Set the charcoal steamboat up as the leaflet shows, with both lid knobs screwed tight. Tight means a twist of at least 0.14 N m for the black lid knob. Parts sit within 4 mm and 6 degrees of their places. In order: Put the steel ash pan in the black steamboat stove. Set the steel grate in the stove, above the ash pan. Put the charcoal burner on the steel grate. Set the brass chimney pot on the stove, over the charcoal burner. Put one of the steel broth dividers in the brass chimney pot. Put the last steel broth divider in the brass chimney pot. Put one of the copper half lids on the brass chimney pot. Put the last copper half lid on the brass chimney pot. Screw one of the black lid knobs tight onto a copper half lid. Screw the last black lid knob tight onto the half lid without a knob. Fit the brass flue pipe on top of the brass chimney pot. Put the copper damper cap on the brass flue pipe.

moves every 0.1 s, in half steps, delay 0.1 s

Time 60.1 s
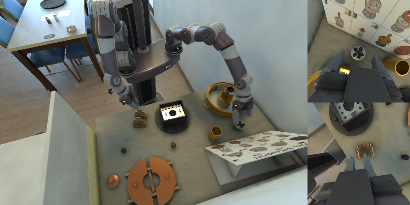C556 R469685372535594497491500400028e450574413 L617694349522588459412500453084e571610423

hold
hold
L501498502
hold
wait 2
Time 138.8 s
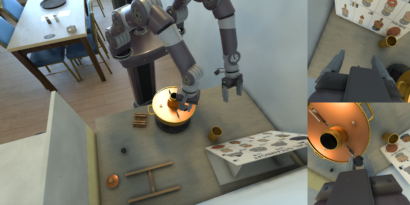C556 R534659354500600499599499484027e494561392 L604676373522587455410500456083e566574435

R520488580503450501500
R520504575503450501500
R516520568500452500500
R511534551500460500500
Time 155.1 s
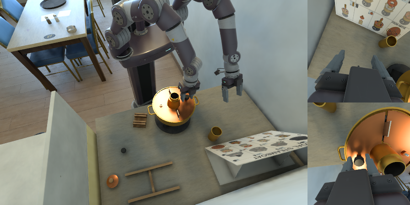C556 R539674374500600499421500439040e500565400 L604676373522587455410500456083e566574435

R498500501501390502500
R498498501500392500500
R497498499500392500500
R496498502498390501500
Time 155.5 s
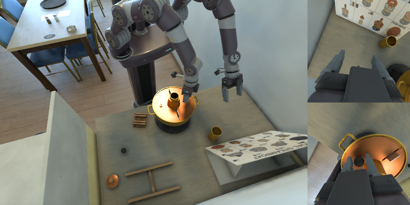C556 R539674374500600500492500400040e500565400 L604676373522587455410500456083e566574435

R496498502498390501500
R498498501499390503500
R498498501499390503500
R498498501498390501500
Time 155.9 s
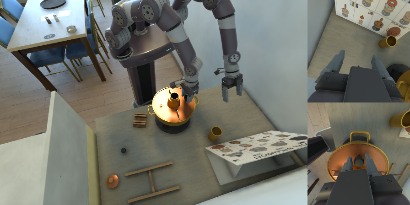C556 R539674374500600499569500428040e500565400 L604676373522587455410500456083e566574435

R498498501500392500500
R498500501500392500500
R498500501498390501500
R496498502498390501500
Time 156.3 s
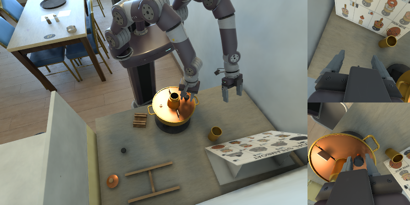C556 R539674374500600499600500492040e500565400 L604676373522587455410500456083e566574435

R498498501500404500460
R498498501500482500500
R498498501500566500500
R498498501500602500500
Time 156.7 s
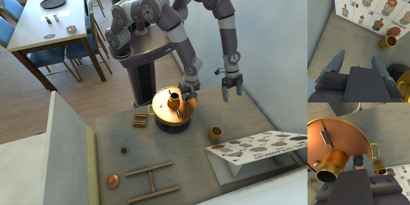C556 R539674374500600499600500497027e500565400 L604676373522587455410500456083e566574435

R496498502499610498500
R496498502501610497500
R498498501501612497500
R498500501500610500500
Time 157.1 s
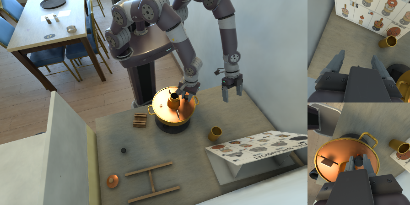C556 R539674374500600499572500430027e500565400 L604676373522587455410500456083e566574435

R498500501501608497500
R498498501501610497500
R498498501499612498500
R498498501499610498500
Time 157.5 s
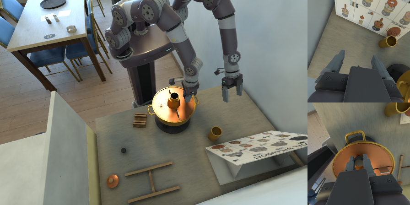C556 R539674374499600500486500401027e500566400 L604676373522587455410500456083e566574435

R498498501501608497500
R498498501501612497500
R498498501499612498500
R498500501499610498500
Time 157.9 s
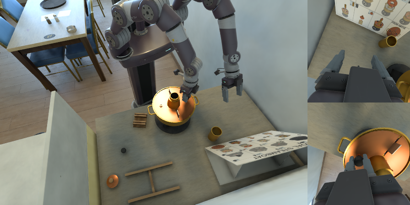C556 R539674374500600500423500436027e500566400 L604676373522587455410500456083e566574435

R498500501501608497500
R498498501501610497500
R498500501501612497500
R498500501501610497500
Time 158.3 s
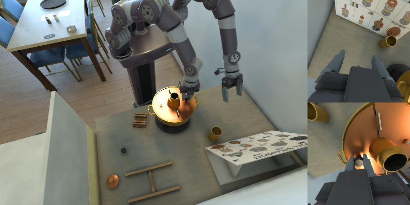C556 R539674374500600500401500514027e500566400 L604676373522587455410500456083e566574435

R498500501498612496500
R498500501498610496500
R498500501499608498500
R498500501499612498500
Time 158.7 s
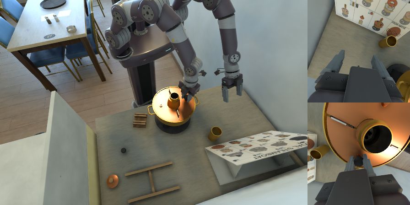C556 R539674374499600500453500588027e500566400 L604676373522587455410500456083e566574435

R498498501498610496500
R498498501498610496500
R498500501499594498513
R498500501499516498500
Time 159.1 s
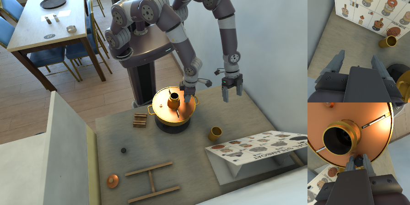C556 R539674374500600500520500598040e500566400 L604676373522587455410500456083e566574435

R498498501500434500500
R498498501498396501500
R498498501498390501500
R496498502500390500500
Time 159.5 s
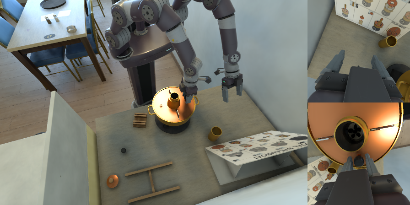C556 R539674374500600499458501591040e500566400 L604676373522587455410500456083e566574435

R498498501500390500500
R498498501498392501500
R498498501498390501500
R496498502499390503500
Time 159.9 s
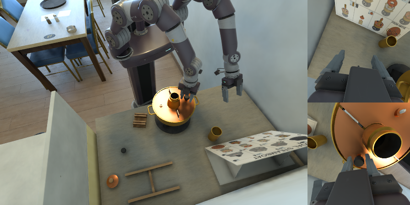C556 R539674374501600499402501519040e500566400 L604676373522587455410500456083e566574435

R498498501501390502500
R498498501501390502500
R496498502498392501500
R496498502498388501500
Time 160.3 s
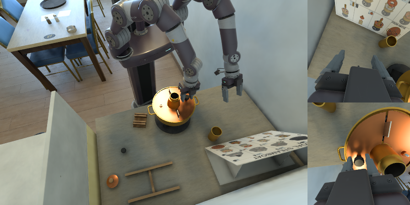C556 R539674374500600499420500439040e500566400 L604676373522587455410500456083e566574435

R498498501501390502500
R498498501501390502500
R498500501498390501500
R498500501498390501500
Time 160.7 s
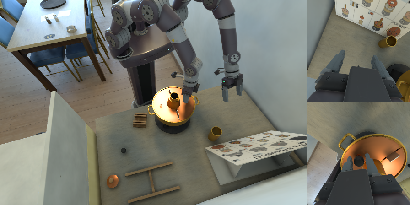C556 R539674374500600500492500400040e500566400 L604676373522587455410500456083e566574435

R496498502498392501500
R498498501500390500500
R498498501501388502500
R498498501498390501500
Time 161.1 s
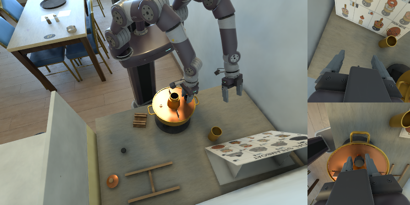C556 R539674374500600500569500428040e500566400 L604676373522587455410500456083e566574435

R498498501498390501500
R496498502498392501500
R498498501498390501500
R498498501498390501500
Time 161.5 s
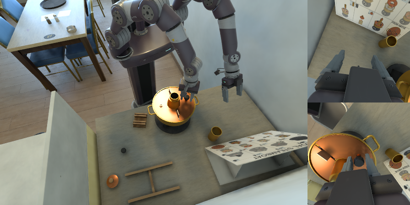C556 R539674374500600499600500502040e500566401 L604676373522587455410500456083e566574435

R498498501501398502500
R498498501500436500500
hold
R496500502500498500500
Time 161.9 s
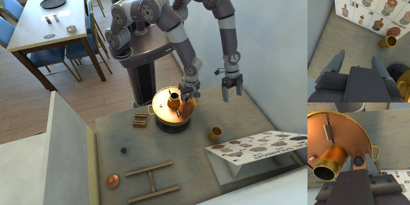C556 R539674374500600499591500540040e500566401 L604676373522587455410500456083e566574435

hold
R498498501500508500460
R498498501500546500500
R498498501499588498500
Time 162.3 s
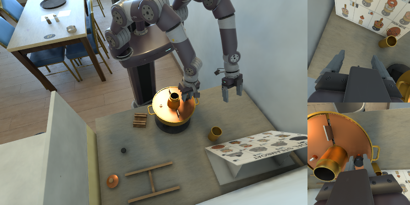C556 R539674374500600499599500517027e500566401 L604676373522587455410500456083e566574435

R498498501499606498500
R498498501501610497500
R498498501501612497500
R498500501501610497500
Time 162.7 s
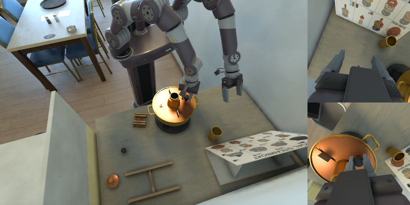C556 R539674374500600499585500447027e500566401 L604676373522587455410500456083e566574435

R498500501501610497500
R496500502499610498500
R496500502499610498500
R496498502499610498500
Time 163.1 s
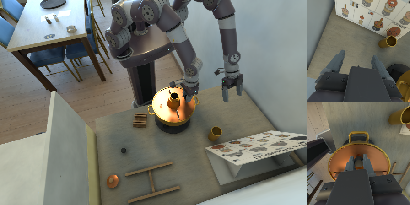C556 R539674374499600500507500400027e500566400 L605676373522587455410500456083e566574435

R498498501499610498500
R498498501501612497500
R498498501501612497500
R498498501499610498500
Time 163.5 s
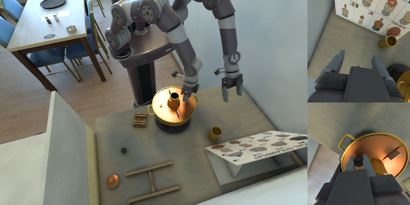C556 R539674374500600500438500421027e500566400 L604676373522587455410500456083e566574435

R498500501499610498500
R498498501499610498500
R498498501501610497500
R498498501500610496500
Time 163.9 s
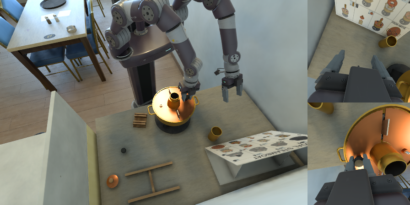C556 R539674374500600500400500504027e500566400 L604676373522587455410500456083e566574435

R500500500498612496500
R500500500499610498500
R500500500499608498500
R498498501498610496500
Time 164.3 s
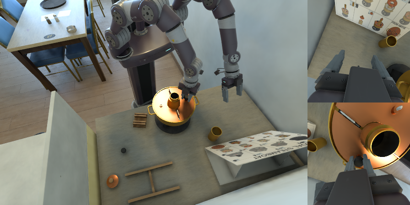C556 R539674374499600500428500569027e500566400 L604676373522587455410500456083e566574435

R498498501498610496500
R498500501498608496500
R498500501498610496500
R498498501499596498513
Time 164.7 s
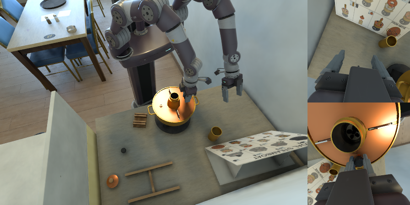C556 R539674374500600500513500599029e500566401 L604676373522587455410500456083e566574435

R498498501499522498500
R498498501498438501500e505496497 Le500500500
R498498501498402501500
R498500501500394500500
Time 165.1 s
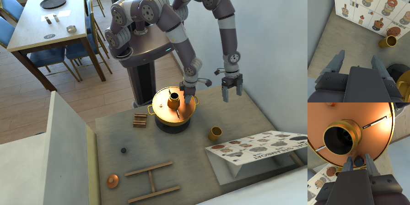C556 R539674374500600499481501598040e500565400 L604676373522587455410500456083e566573435

R496500502500396500500
R498498501498398501500
R498498501498396501500
R498498501501396502500
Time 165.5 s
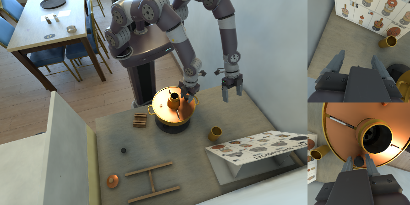C556 R539674374501600499416501555040e500565400 L604676373522587455410500456083e566574435

R498498501501398502500
R498500501498398501500
R496498502498396501500
R496498502500396500500
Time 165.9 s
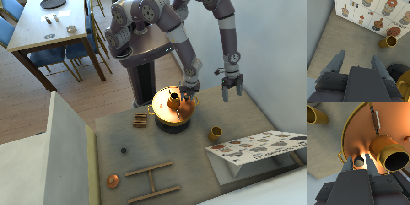C556 R539674374500600499402500479040e500566400 L604676373522587455410500456083e566574435

R498498501500398500500
R497498499499396503500
R498498501499396503500
R498498501500396500500
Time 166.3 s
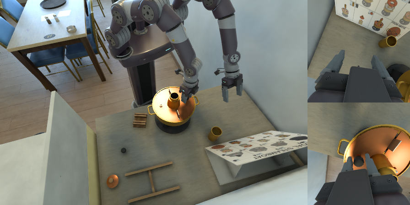C556 R539674374500600500446500416040e501566400 L604676373522587455410500456083e566574435

R498498501500396500500
R496498502498398501500
R496500502498396501500
R498500501498396501500
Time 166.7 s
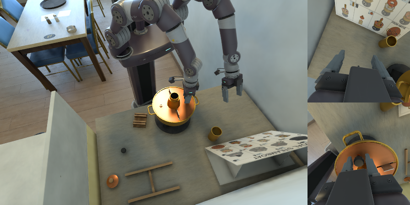C556 R539674374500600500531500405040e500566400 L604676373522587455410500456083e566574435

R498498501498398501500
R498498501499396503500
R498498501499396503500
R498498501500412500460
